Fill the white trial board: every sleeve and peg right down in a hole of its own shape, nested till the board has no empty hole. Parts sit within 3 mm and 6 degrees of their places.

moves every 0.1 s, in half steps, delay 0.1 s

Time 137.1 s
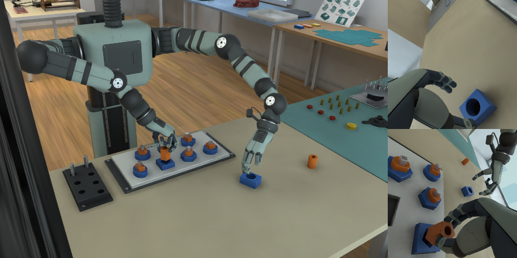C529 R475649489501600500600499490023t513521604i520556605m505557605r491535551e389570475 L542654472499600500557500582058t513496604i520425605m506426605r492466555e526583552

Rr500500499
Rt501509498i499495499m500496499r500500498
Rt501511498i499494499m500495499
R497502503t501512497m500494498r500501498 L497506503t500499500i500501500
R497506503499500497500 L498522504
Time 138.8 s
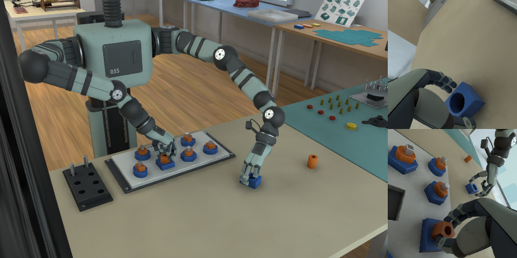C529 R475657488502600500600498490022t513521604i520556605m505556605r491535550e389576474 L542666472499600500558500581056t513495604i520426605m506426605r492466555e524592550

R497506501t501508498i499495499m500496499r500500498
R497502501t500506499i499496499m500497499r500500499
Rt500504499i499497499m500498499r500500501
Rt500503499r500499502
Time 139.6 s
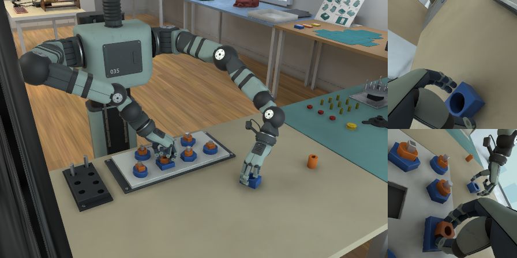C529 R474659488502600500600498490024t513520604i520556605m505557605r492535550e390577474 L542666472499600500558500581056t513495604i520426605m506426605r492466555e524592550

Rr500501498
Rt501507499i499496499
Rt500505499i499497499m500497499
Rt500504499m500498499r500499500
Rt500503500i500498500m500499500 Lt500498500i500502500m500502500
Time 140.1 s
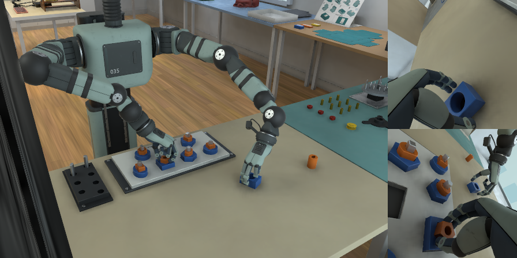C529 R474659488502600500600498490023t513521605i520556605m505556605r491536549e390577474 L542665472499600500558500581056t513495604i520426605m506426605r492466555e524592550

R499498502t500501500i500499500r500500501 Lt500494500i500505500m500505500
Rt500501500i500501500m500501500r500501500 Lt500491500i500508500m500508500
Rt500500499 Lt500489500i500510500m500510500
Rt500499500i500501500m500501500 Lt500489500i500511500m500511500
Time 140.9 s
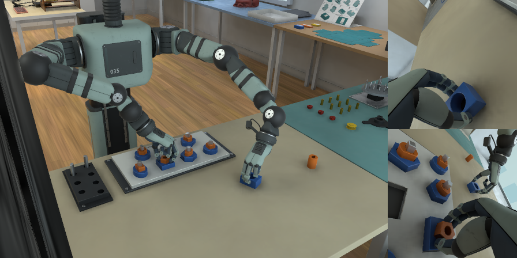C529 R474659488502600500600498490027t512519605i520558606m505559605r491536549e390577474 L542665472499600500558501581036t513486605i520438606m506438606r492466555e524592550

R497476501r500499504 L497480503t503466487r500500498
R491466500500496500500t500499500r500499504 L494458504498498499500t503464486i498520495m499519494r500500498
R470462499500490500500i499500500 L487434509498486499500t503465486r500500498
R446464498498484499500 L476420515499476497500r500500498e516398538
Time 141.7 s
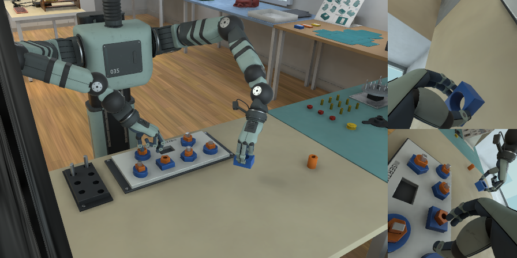C529 R460649487502600500600498504037t512514605i520564606m505564605r492534555e373571474 L534648477501600499540501592034t513483605i519437605m504437605r492466550e528566561

R397498491499476502500e397518519 L399494558502462496500
R393498489499476502500 L397498559502462496500
R393498489499476502500 L397498559502462496500r500499499
R395500490499474502500 L397500559502462496500
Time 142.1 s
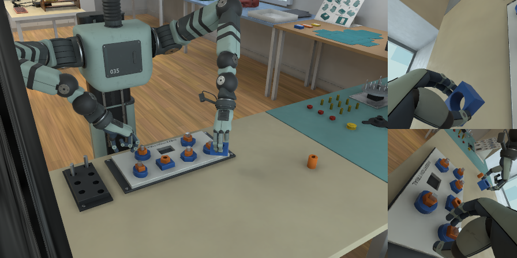C529 R439649485502600499598498521037t512514605i520564606m505564605r492534555e351573479 L515645488505600499514500599034t513483605i519437605m505437605r492465548e526553569

R399500492499476502500 L399500558502462496500
R406500490499478502500 L400498556500460496500
R420500493499480502500 L400500556500460496500
R441500495499486502500 L400506556502460496500
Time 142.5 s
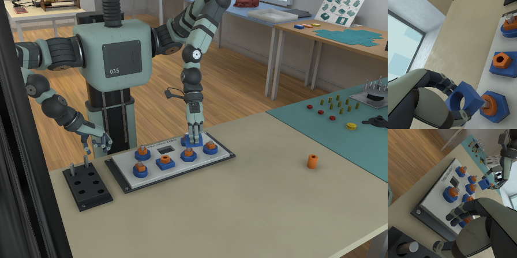C529 R418649483502600499593499538037t512514605i520564606m505564605r492534555e333578488 L494645501508600501486500599034t513483605i519437605m505437605r492464548e514543562

R463500499502492501500 L410520554502460496500
R482500501502496501500 L427540546502462496500e362522421
R497498501499498502500 L448554533501468498500e406552427
L472554518500476500500e455564440
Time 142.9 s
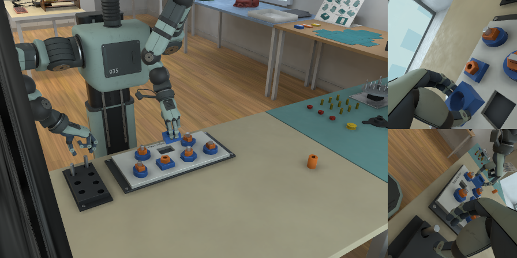C529 R408649482502600500590498544037t512514605i520564606m505564605r492534555e327581492 L475650511510599505460500592034t513483605i519437605m505437605r492464548e484541546

L490540508500484500500e485554460
Le497530481
hold
L498498504
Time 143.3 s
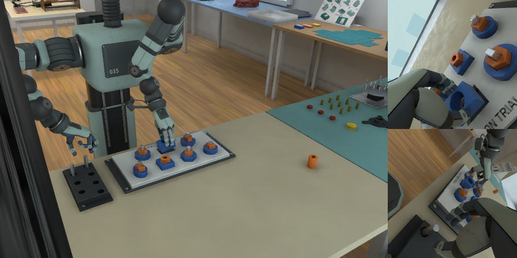C529 R409649482501600499589500545037t512514605i520564606m505564605r492534555e328580492 L471658514510599506449500586034t513483605i519437605m505437605r492464548e478551538

hold
hold
L504500502
L505500502500498500500
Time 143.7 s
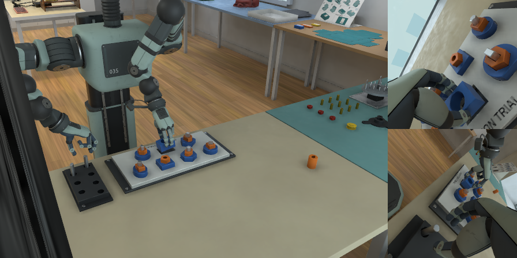C529 R409649482501600499589499545037t512514605i520564606m505564605r492534555e328580492 L471658514510599506449500586034t513483605i519437605m505437605r492464548e478551538

R503498503 L505500502t502465486r500499499
L504500502
hold
hold
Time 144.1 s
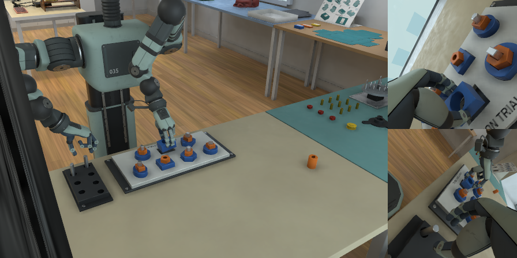C529 R409649482501600499589500545037t512514605i520564606m505564605r492534555e328580492 L472658514510599506449500586034t512483605i519437605m505437605r491463547e479551538

hold
R500510509500502500500t500504500i500496500m500496500 L498502504498500499500e502510495
R501520513t500506500i500494500m500495500 L497506503e504518491
R501526513500502500500t500502500i500499500m500499500 L497508503e509520489
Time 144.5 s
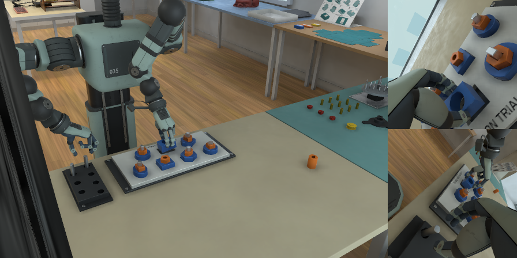C529 R409651483501600499590500544033t512516605i520562606m505562605r492534555e328580492 L472659514510599506449500586034t512483604i519437605m505437605r491463547e479551537

R501526512t501510498i500495499m500495499r500500499 L497508501e513520491
R501520507t500501500i500499500m500498500r500500501 L497506501497500501500
R500514504t500504499i500496499m500497499r500500501 L496504500496500505500
Rt500498500i500501500m500501500 L497502501494500508500
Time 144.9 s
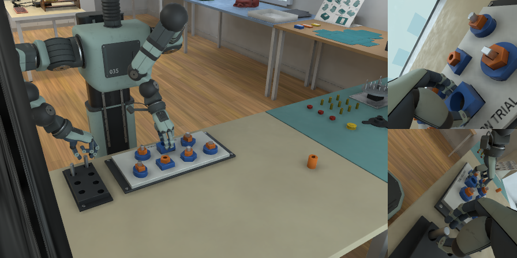C529 R409656485501600499590500544024t513522604i520558605m505558605r492534555e328582491 L471660513509599505449501586034t512483604i519437605m505437605r491463547e481555535

R501500503t500498500i500501500 L500504504493500510500
L504508506492500512500
L506510505492500512500
L505510504
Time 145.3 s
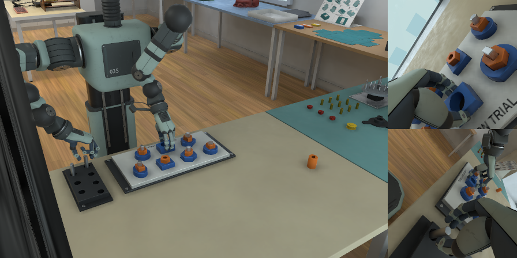C529 R409656485501600499590500544026t513520604i520559605m505559605r492534556e328582491 L471662513502600500448501586034t512483604i519437605m505437605r491463547e484556536

L502510505498502504500
hold
L501502503
hold
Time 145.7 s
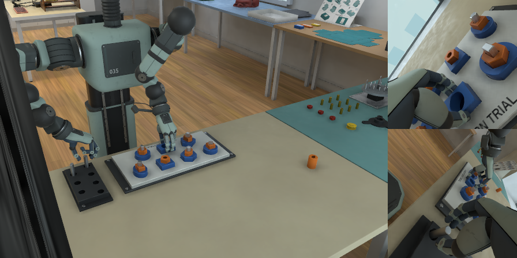C529 R409656485501600499590499544026t513520604i520559605m505559605r492534556e328582491 L471663514499600499449501586034t512483604i519437605m505437605r491463547e487558535

hold
Rt500501500i500499500m500499500 L501500503t503472491i499515496m500514495
Rt500504500i500495500m500495500 Lt501490498i500505499m500505499
Rt500508500i500492500m500492500 L501498503t500501500i500499500m500499500
Rt500509500i500495500m500495500
Rt500503500i500495500m500495500 Li500499500
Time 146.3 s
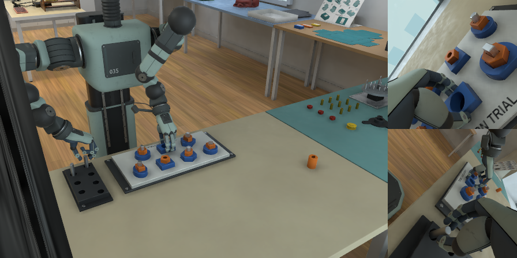C529 R409656484501600499590499544015t513525604i520553605m505553605r492534556e328582491 L471663514499600499449500586037t512486605i520436605m505436606r491463547e487558535

Rt500503500i500496500m500496500 Lt500500499m500499500
Rt500501500i500499500m500499500 Lt500502500i500497500m500497500
Rt501506499i500497499m500498499r500500498 Lt500507500i500493500m500493500r500501502
Rt501506498 L501494503t500508500i500492500m500493500r500501504
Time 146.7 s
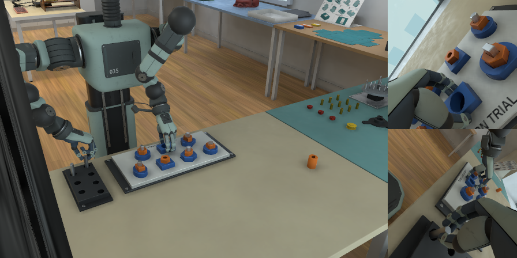C529 R409656485501600499590499544009t513528604i520550605m505550605r492534556e328582491 L471663514499600499449500586041t512487604i520434605m505433606r492463547e487558535

Rt500506498i500496499m500497499r500500497 L501488503t501504500i500496500m500496500r500501504
Ri499496499 L501470503500498500500i500500499m501500500r500501505
R501494503m500497499r500500498 L505454502t501499500i500502500m500501500r500501504
R501480503r500500498 L529444500500496500500r500501504
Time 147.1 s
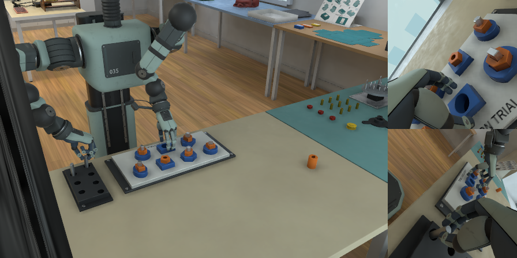C529 R409656484501600499590499544007t513530604i520549605m505549605r492534553e328582491 L472659513499600499448500586051t512493604i520429605m505429606r492465552e487555537

R503462503r500500498 L558444498500494500500
R516442503 L587460493499492502500
R537432506t501505499r500500498 L604480492499490502500e609500569
R567442506 L612494489500490500500e605516569
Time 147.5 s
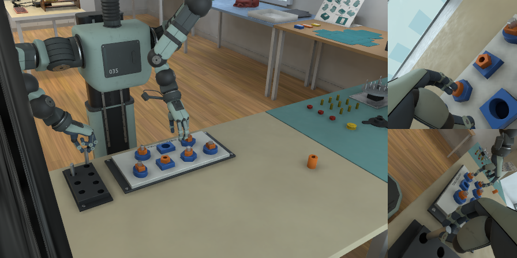C529 R411647485501600499590499543007t513530604i520549605m506549605r492534550e328580492 L485649512499600499444501583050t513492604i520430605m505429606r492466555e500546548

R593462507 L612498489500492500500
R606480508r500501499e595460449 L611500486500492500500
R610492510e603472452 L611498488500492500500
R613498511 L610500490500492500500
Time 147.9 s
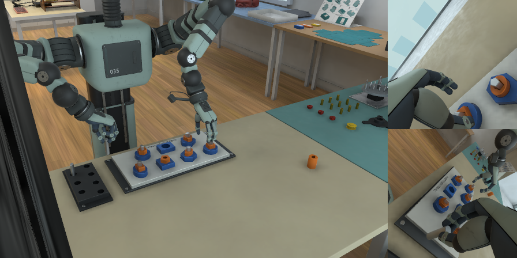C529 R431640486501600499590500544007t513530604i520549605m506549605r492535549e342571484 L509649508499600499439500579050t513492604i520430605m505429606r492466555e520550563

R613500511 L612498489500492500500
R611500512 L612498489500490500500
R611500511 L612498489500490500500
R603502509 L609500487498492499500
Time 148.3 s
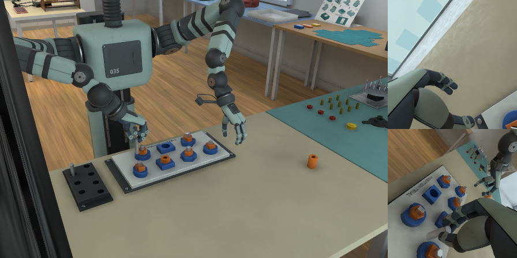C529 R455640487501600499590500544007t513530604i520549605m506549605r492535548e366566477 L532649505499600499434500575050t513492604i520430605m505429606r492466555e530555574

R593504509e594512496 L609498487499492497500
R569510507 L611498488501490498500
R546512505 L609498487500490500500
R522508501 L607496487498492499500
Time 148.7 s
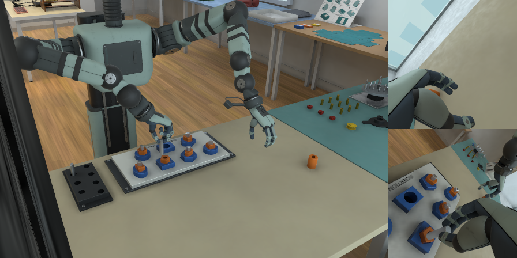C529 R473642488501600499590500544007t513530604i520549605m506549605r492535548e385567475 L556649502499600500429500570050t513492604i520430605m505429606r492466555e533559577

L609496487499492497500
L609496487501490498500
L606498489500490500500
L602500489498492499500
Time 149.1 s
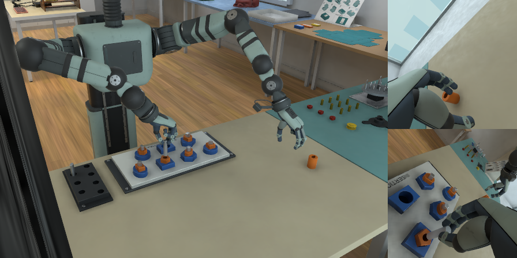C529 R475643489501600499590499544007t513530604i520549605m506549605r492535548e388568476 L579649499499600500425499566050t513492604i520430605m505429606r492466555e534565573

L593502489499492497500
L571506493
L546508495499496497500
L522504499
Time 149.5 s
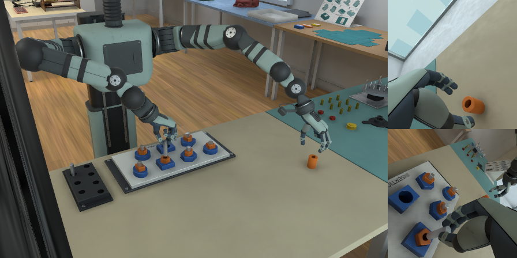C529 R475643488501600499590499544007t513530604i520549605m506549605r492535548e388568476 L597651496499600500422499562050t513492604i520430605m505429606r492466555e533577563

hold
hold
hold
L497498503
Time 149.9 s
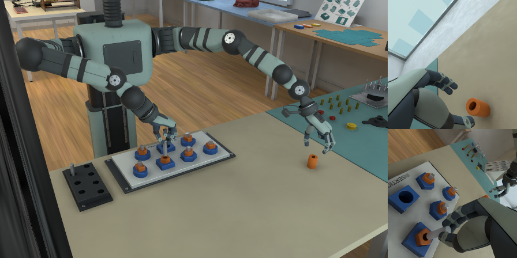C529 R475643489501600499590499544007t513530604i520549605m506549605r492535548e388568476 L599652496500600499421500562050t513492604i520430605m505429606r492466555e532581561

hold
L495498502
R496498500 L492496503
hold
L494496504
hold
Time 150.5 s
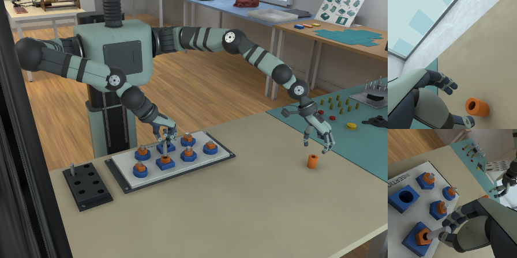C529 R474643488501600499590499543007t513530604i520549605m506549605r492535548e388568476 L599652496500600499421500562050t513492604i520430605m505429606r492466555e532580561

hold
Rt500506498r500499501
hold
hold
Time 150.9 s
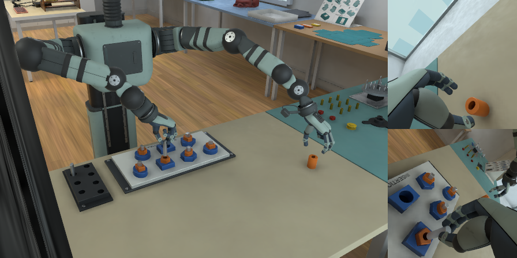C529 R474643488501600499590499544006t513530604i520549605m506549605r492535549e388568476 L599652496500600499421500562050t513492604i520430605m505429606r492466555e532580562

Rr500499501
hold
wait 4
R495504502503500499500 L497512501500496500500t500499500
R495510502505500498500 L497528501500494500500t500494500i500502500m500503499r500500499
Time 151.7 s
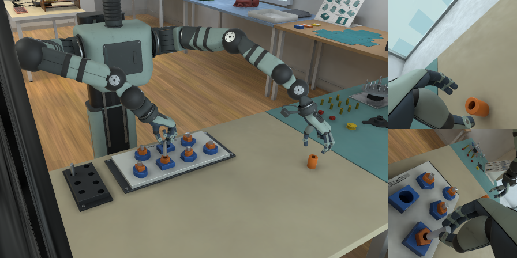C529 R474643488501600499590499544006t513530604i520549605m506549605r492533550e388568476 L599652496500600499421500561050t513492604i520430605m505429606r492466555e532580562

R497512501 L496538500500494500500t500498500i500501500m500502500r500501500
R500508500 L497536501t500498500
R499506502 L497530503501498498500t500501500i500501500m500501500r500500501
R497506501 L497520503
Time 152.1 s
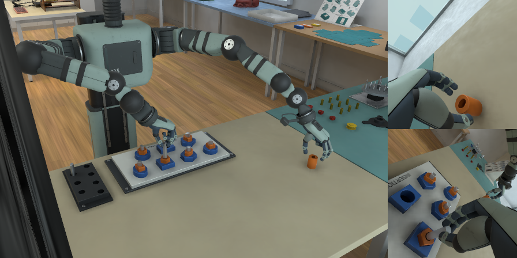C529 R474645488502600502590498544006t513530604i520549605m506549605r492533550e388570475 L599660496499600500419500559046t513489604i520431605m505431605r492467555e532586559

R497508501
R497506501
R497504501
hold
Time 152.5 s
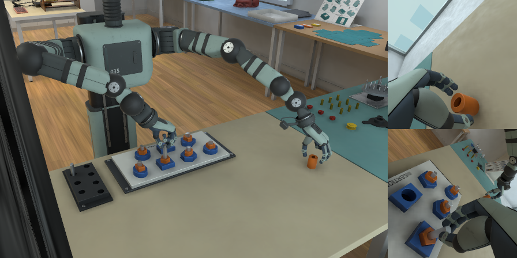C529 R474646488502600502590498543006t513530604i520549605m506549605r492533550e388571475 L599662496500600500419500558045t513490604i520432605m505432605r492466556e531588559

hold
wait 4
L494496504
hold
hold
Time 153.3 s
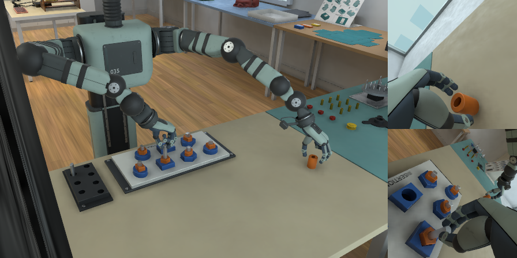C529 R474647488502600502590498543006t513530604i520549605m506549605r492533550e388571475 L598662496500600500419500558045t513490604i520432605m505432605r492466556e531588559

L497498503
R497500501
R497508501
R497518501
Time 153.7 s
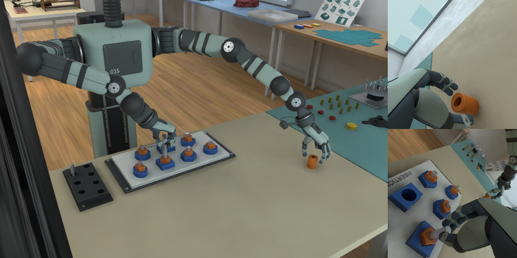C529 R474647488502600502590498543006t513530604i520549605m506549605r492533550e388571475 L599662496500600500419500558045t513490604i520432605m505432605r492466556e531588559

R497524503
R497524503
R497524501
R497522501
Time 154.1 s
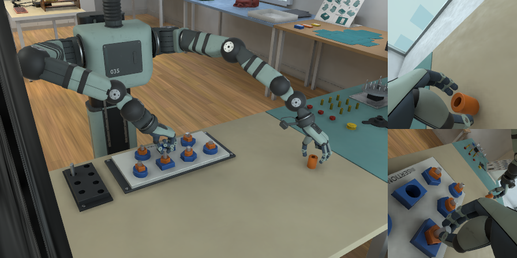C529 R474652488502600502590498544006t513530604i520549605m506549605r492533550e389573474 L599662496500600500419500558045t513490604i520432605m505432605r492466556e531588559

R497518501
R497510501
R497504501
hold
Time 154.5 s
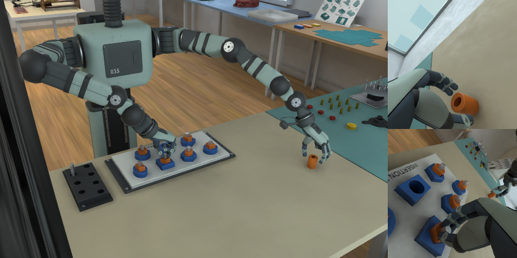C529 R474655488502600501590498544006t513530604i520549605m506549605r492533550e390576474 L599662496500600500419500558045t513490604i520432605m505432605r492466556e531588559

hold
Rt500503499i500498499m500499499 Lt500496500i500503500m500503500
R497498501t500501500i500499500m500499500 Lt500493500i500507500m500507500
Rt500499500i500501500m500501500 Lt500490500i500510500m500510500
Lt500496500i500502500m500502500
R497498501t500499500i500502500m500502500 Lt501485497i500507498m500506498r500500498
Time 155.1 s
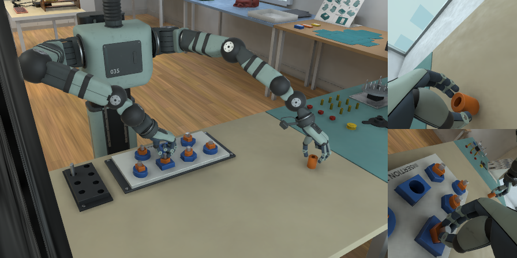C529 R474655488502600501590498543008t512529604i520550605m506549605r492533550e390576474 L599662496500600500419500558033t513484604i520438606m505438605r492466556e531588559

R497496501t500499500 Lt499500500i500503500m500502500r500500499
R497492501t500495500i500505500m500506500 Lt500502500i500501500m500503500
R497488501t500494500i500506500m500506500r500500503 L497494503t501490498i499505499m500505499
R497478497m500505500r500500504 L495480502t503475492i499511497m500509497r500500498
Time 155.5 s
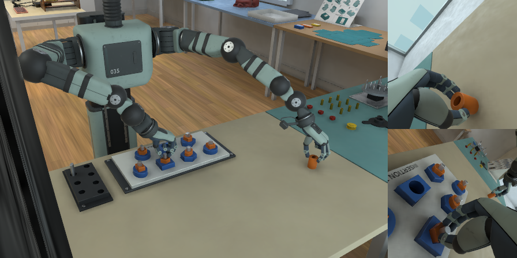C529 R474655488502600501590498543013t512527604i520552605m506552605r492533550e390575474 L599662496500600500419500558027t513481604i520441605m505441605r492466555e531588559

R492472488500502500500t500497500i500503500r500500504 L494460504t503470488i499514496m500511495
R477474463500508500500 L485434504500504500500t502475490i499513496r500500498
R458482437500512500500 L469418506500506500500t502477492m500511496r500500498
R439490420500514500500t500499500r500501501e443504494 L439422508499508502500t502481494i498511497m500510497r500500498e508422545
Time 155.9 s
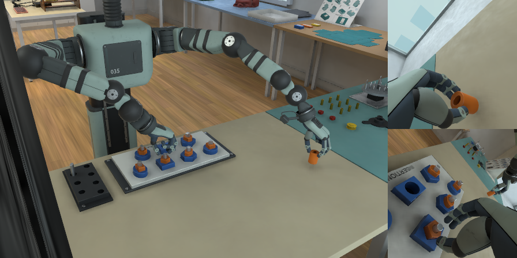C529 R473650485502600501591498541023t512522604i520557605m506557605r492533554e387573474 L598655496500600500420500559022t513477604i521442605m505442605r492466553e532581561

R425496418498514499500e434508496 L413442513500508500500t501484496i498509498m500508498r500500498e507424553
R414498428498516499500e425506501 L397466515500508500500t501488497i499507499m500506499r500500498e503438552
R404498441499516502500e416502506 L388484515500510500500t501491498i499505499m500505499r500500498
R395498461499516502500 L386496515501510503500t501493498i499504499m500503499r500499498
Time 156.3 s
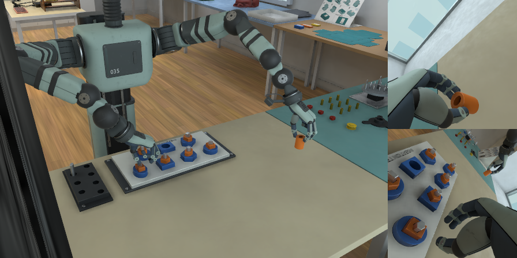C529 R458649469502600501595498531023t512521604i520558605m506557605r492534555e372573474 L582642498501600499423501564023t513478604i520442605m505442605r492466550e534564572

R389498474499516502500 L386498515501510503500t501495499i499503499
R386500490499516502500 L388500515502508501500t501496499m500502499r500499499
R385498503500516500500 L388500515500508500500t501493498i500504499m500503499
R386498515498516499500 L388498515500510500500t501490498i500506499m500504499r500499499
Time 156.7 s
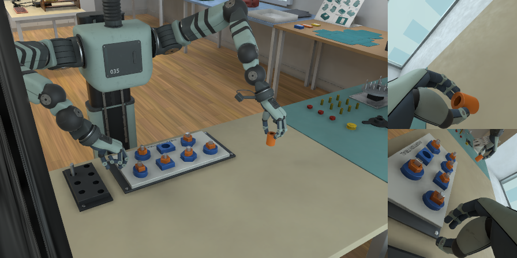C529 R435649463501600500598499520023t512521604i520558605m506557605r492534555e351573479 L559642501500600500428500569025t513479604i520441605m505442605r492465548e533557579

R389498522499516502500 L388498515501510503500t501487497i499507499m500505498
R396498530499514502500 L388498515502510501500t501485496i499508498m500506498
R409500531499514502500 L392500515500508500500t501486496e478482475
R429500527499510502500 L390500514500508500500t501488497i499507498e475482469
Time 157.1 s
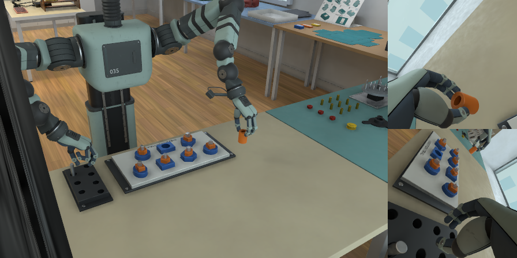C529 R412649467502600499600498509024t512521604i520558605m506557605r492534555e328580492 L536641505500600500432500574023t514478604i520442605m505442605r492464547e529551578

R450500519499508502500 L392500515502508501500t501489497m500505498
R475500511 L392500515502510501500i499506499
R491500505 L390500516500510500500
L390498516500508500500r500500499
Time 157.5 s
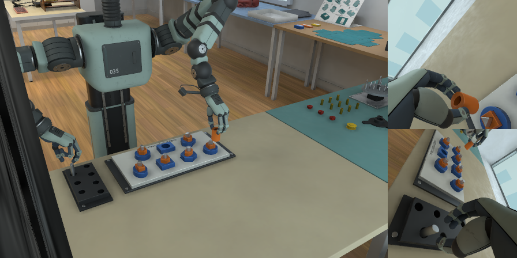C529 R401649471501600499600499502024t512521604i520558605m506557605r492534555e319590501 L513642508500600500437500578024t513478604i520442605m505442605r492464547e522547570

L392498515500508500500
L392500515500508500500
L391504517499510502500e415488440
L403516516499508502500t501490498m500504499e417502441
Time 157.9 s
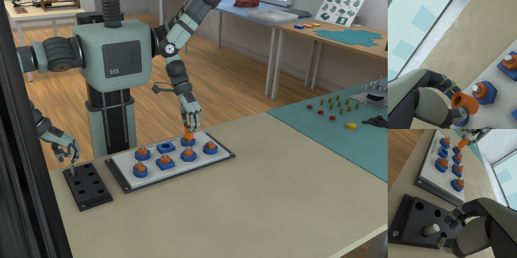C529 R400649471501600499600499503024t512521604i520558605m506557605r492534555e319590501 L490642511501600500443500582024t513478604i520442605m505442605r492464547e506541558

L417530513500508500500e421516441
L446538508i499506499
L472536505500504500500i499505499
L492522503t501491498
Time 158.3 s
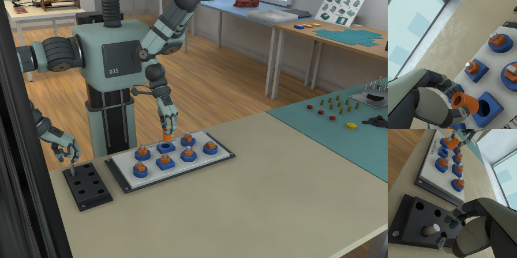C529 R400650471501600499600499503024t512521604i520558605m506557605r492534555e319589501 L472647513501600500447500585024t513478604i520442605m505442605r492464546e489543546

L498508504
Lt500492498i499504499m500503499
Lt500493498
hold
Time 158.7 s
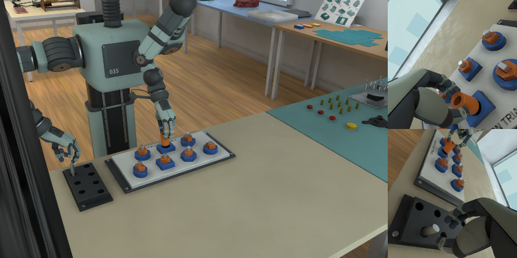C529 R400649471501600499600499503024t512521604i520558605m506557605r492534555e319589501 L471650514500600500448500585024t513478604i520442605m505442605r492464546e487545543

Lt501492498
R501498503 L504500502t501489498i499506499m500505499
R502496505 L505500502t501487497i499507498
L505500502
